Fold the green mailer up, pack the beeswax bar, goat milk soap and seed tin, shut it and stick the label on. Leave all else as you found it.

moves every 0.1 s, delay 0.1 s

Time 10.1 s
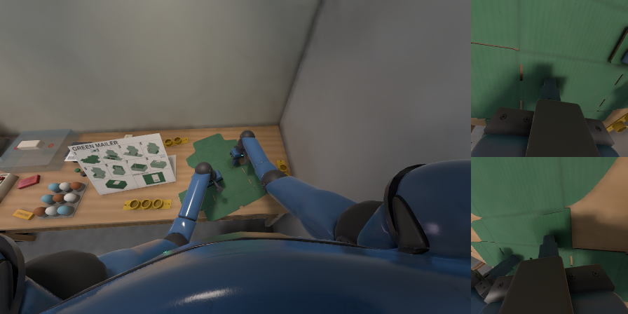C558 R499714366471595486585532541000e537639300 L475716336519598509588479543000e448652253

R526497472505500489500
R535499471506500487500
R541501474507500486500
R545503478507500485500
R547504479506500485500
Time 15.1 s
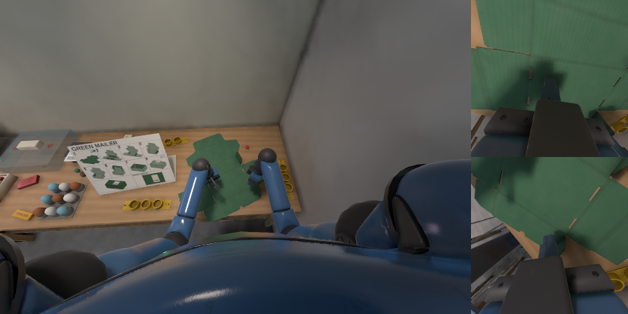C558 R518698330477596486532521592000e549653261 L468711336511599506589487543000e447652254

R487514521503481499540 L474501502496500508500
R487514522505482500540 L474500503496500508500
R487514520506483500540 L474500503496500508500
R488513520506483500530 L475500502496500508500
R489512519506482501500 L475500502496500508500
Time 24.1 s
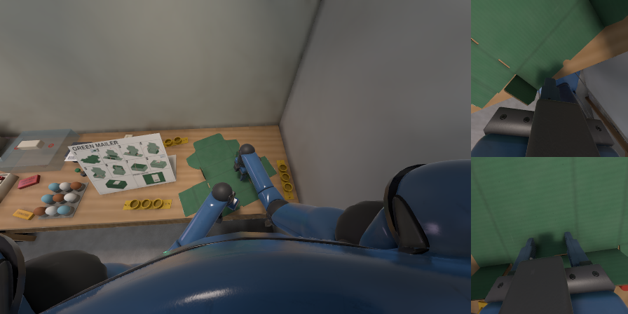C558 R506716351487599494456500590060e541649281 L495700301509599505583496445002e443654235

L512509501502517505500
L511509501502516505500
L510508501502516505500
L508507501502517506500
L506506501501517506500
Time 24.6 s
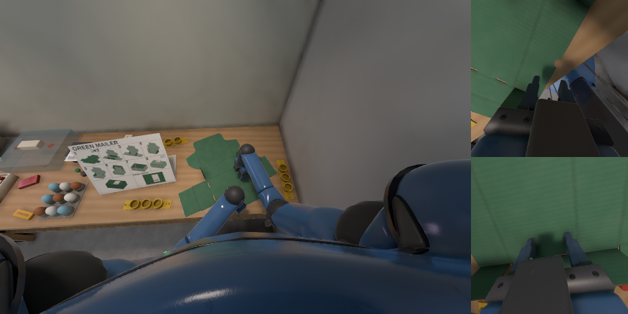C558 R506716351487599494456500590060e541649281 L501704301500600508561507421040e446654239

L504505502501516506500
L502504503502515505500
L501503502501510503500
L500502502
hold
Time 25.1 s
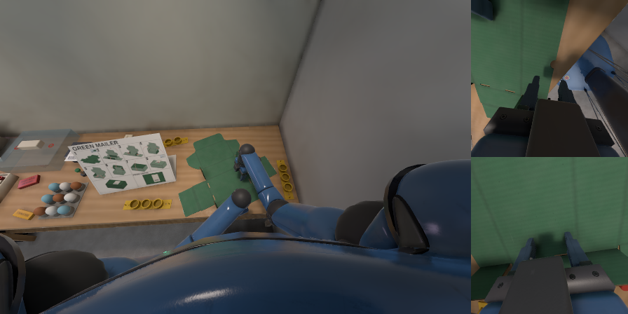C558 R506716351487599494456500590060e541649281 L502705301495599511543513410040e447654240

hold
hold
hold
L500503503
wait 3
L499519506
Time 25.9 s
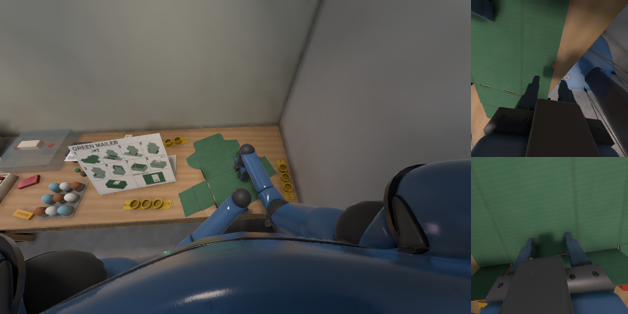C558 R506716351487599494456500590060e541649281 L502705301495599511543512410040e447654240

L499535509
L499532507
L499521505
L497511509
L494508515
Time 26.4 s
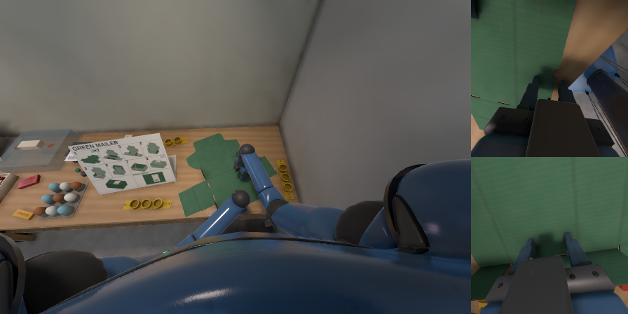C558 R506716352487599494456500590060e541649282 L502716304495599510543511410042e449654242

L494507515
L495506511502499501500
L496498509
L496489509
L497480511
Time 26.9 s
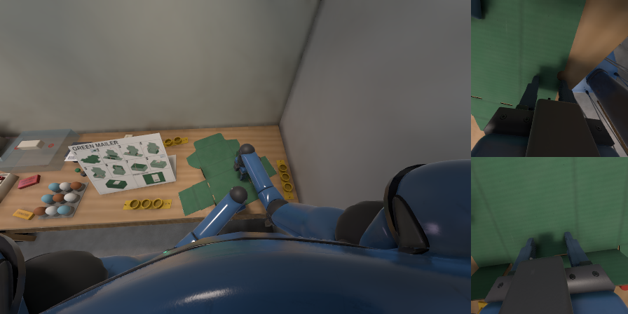C558 R506716352487599494457500590060e541649281 L500714306495599509543510410042e449654242

L496476513
L494479514
L493482517500500500490
L492487519498500499500
L491492518496500499474
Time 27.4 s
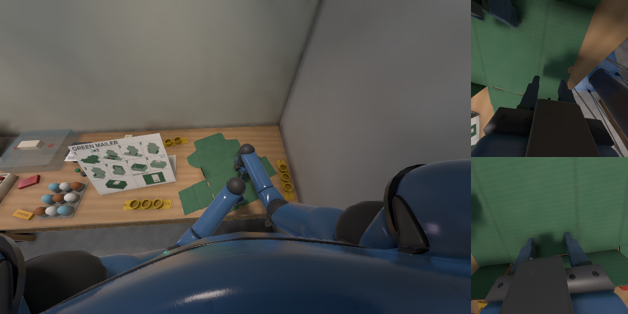C558 R506716352486599494457500590060e541649281 L497703314496599510543510410032e451653246

L492497518494500498500
L493501516493500497483
L497503509495500497500
L500503502497500498500
L501503501
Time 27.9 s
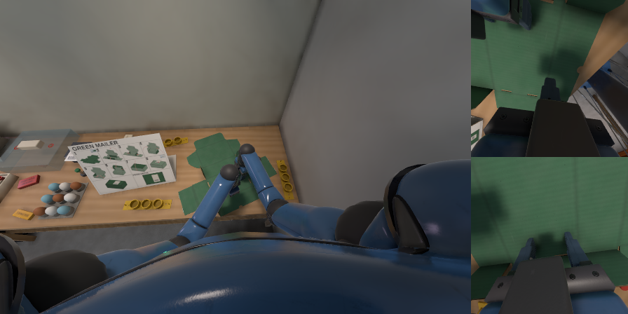C558 R506716352486599494457500590060e541649281 L494702319500600500543500410000e453652251

L500503501
hold
hold
hold
R501515497 L508503486502500502540
R501517497 L516506471504501503540
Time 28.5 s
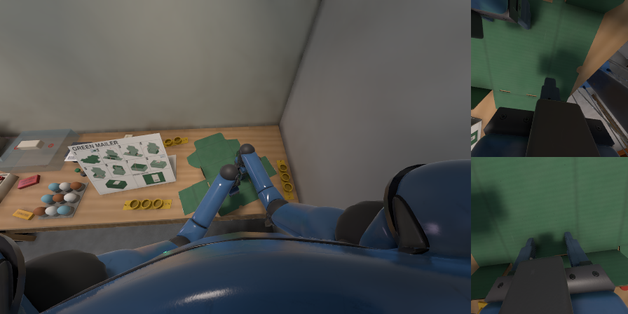C558 R506716352486599494457500590060e541649281 L494702318500600501544501410000e452653249

L518515468505502503540
L516521473505501502540
L509516485503500501540
L503507497500500500540
L501503502499500500527
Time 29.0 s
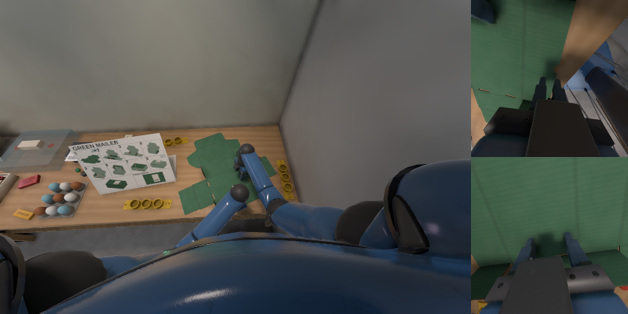C558 R506716352487599494457500590060e541649282 L502708305496600509542510410030e449654243

hold
hold
hold
L498514506
L497526510500501500500
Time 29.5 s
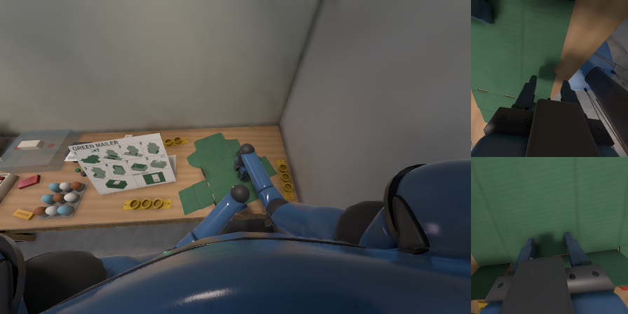C558 R506716352487599494457500590060e541649282 L502710305496600508542509410050e449654243

L497525508
L498517506
L498510507
L497507510
L496507513
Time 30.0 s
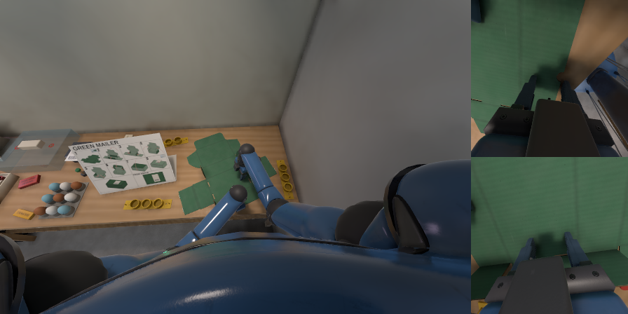C558 R506716353487599494457500590060e540649283 L501716308497600507541508409052e450654245

L495506515
R501517497 L495505513502499501500
L496504511
L497501511
L497496511504499502500
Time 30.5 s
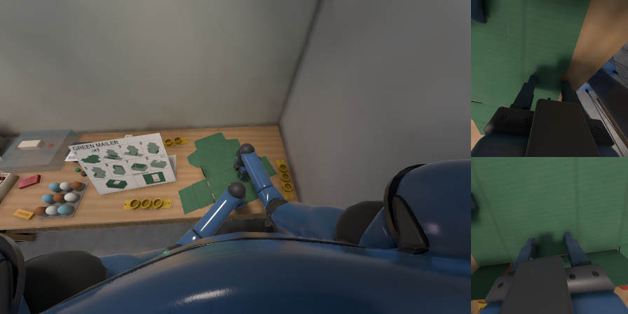C558 R506716353487599494457500590059e540649283 L499716309497600506541507409053e450654246

L498490511505499502500
L499485511505500501500
L498482513
L497483511501499501492
L496484511
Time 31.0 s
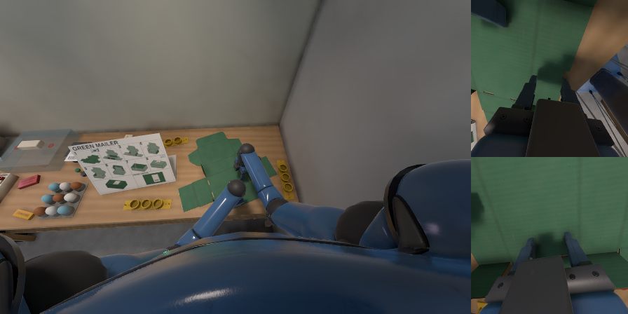C558 R506716352487599494457500590060e540649282 L498708312495599510541511410050e451653245

L495485512500500500480
L494488514499500499500
L494492516497500498468
L493497517494500498500
L494501516492500497482
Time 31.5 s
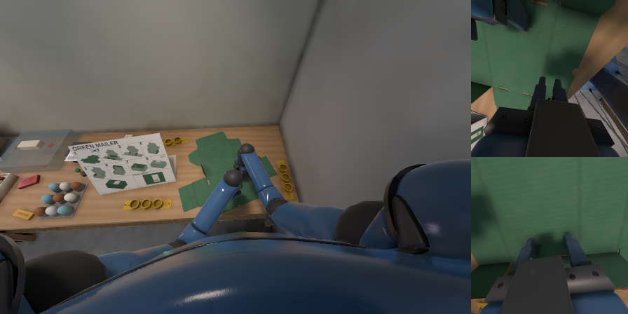C558 R506716353487599494457500590060e540649282 L495701319497600506541506409014e453653250

L497502510494500497500
L499503504497500499500
L500504501
hold
hold
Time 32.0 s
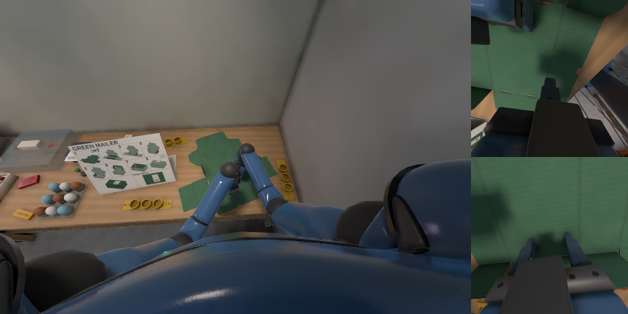C558 R506716353487599494457500590060e540649282 L494702321500600500541500409000e454652253

R501508495
R501498495499500501534
R501479497500500501500 L500502501
R501459500502501501500 L500502502500500499540
R505453496503501501500 L496503512501501498540
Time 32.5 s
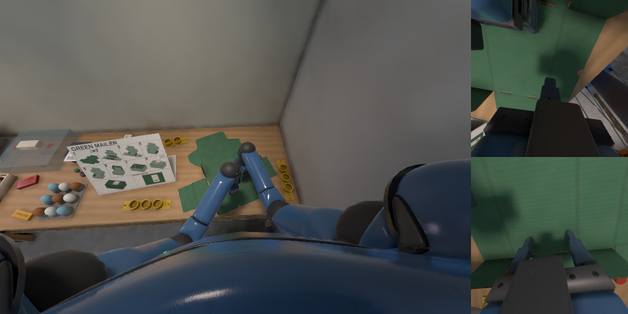C558 R506706350486599495457499590085e541649278 L494702321500600500541500409000e454652252

R510458489502501500500 L493505524502501496540
R519473480502502500500 L493507530502501495540
R528488470502502500500 L495509531502501495540
R533495465502501500500 L500511531502501495540
R534499464502501500500 L505514529502501496537
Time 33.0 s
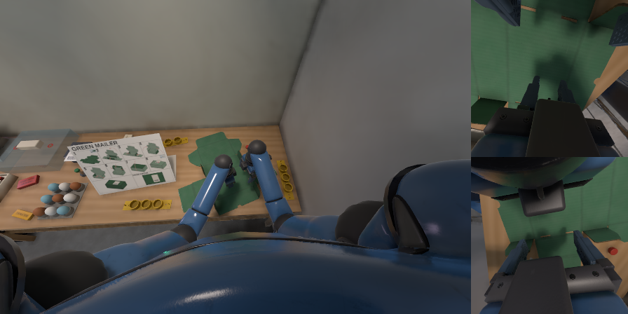C558 R518693338486599500459494591094e548653263 L492706336509600503539499408053e455650261

R532506465502502500500 L509516526502501496500
R528515469502502500500 L510518523502501496500
R517530481502501500500 L507520514502501497500
R506541493502501500500 L502521505
R501534499 L500520501
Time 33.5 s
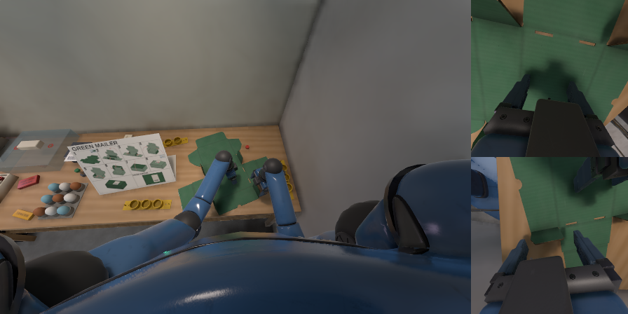C558 R529704326485599505462490592094e552654245 L495715346515599505538499407076e457646270

R500520501 L500517500
R498511506 L499516499
R496508512 L499516499
R497505511
R498501507
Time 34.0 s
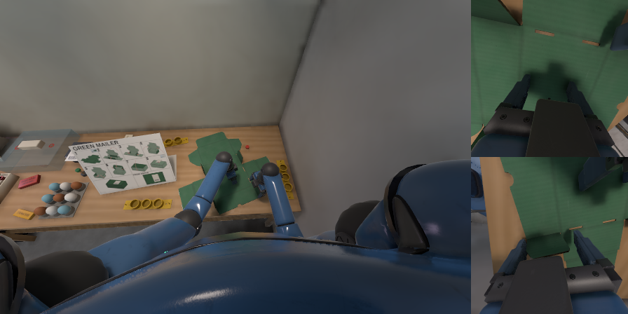C558 R528710329485599505462490592094e552654248 L495716348514599506538500408075e458646272

R497492509
R495484514
R493480520
R491480525
R489483529
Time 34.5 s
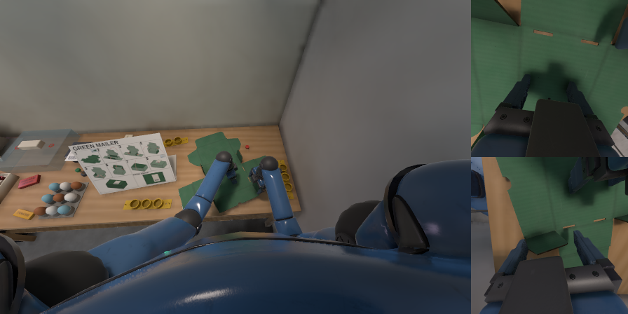C558 R526701334486599504462491592094e550654255 L495716349514599506538500408076e458646273

R488488531
R487494533501500501500
R487500533500500500500
R487507532500500500500
R489514528500500501500
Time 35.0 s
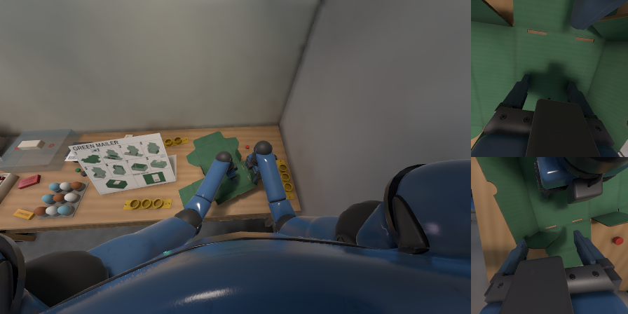C558 R521695349488599501462494592094e546652273 L495716349515599506538500408076e458646273

R493516517
hold
R500515502
hold
R500514502502499502500
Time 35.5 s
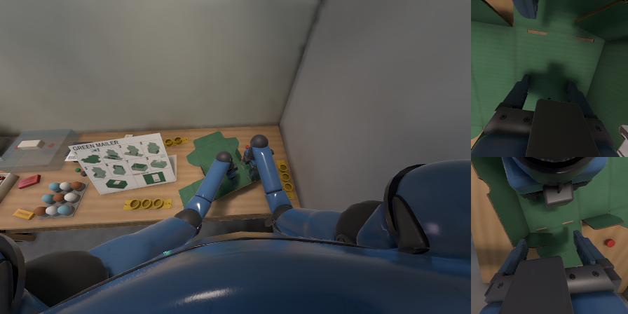C558 R519695353488599500462496593093e545651277 L496716349515599506538500408076e458646273

R498513506502496502500
R497512511503494502500
R495513515
R494514515
R496513510
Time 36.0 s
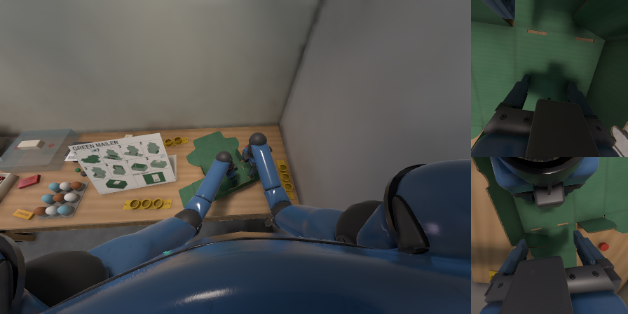C558 R517697357488599500457495590093e544649281 L495716349515599506538500408076e458646272

L500515497
L500509497
L500499497499500500468
L498480496498499502500
L497460498498499504500
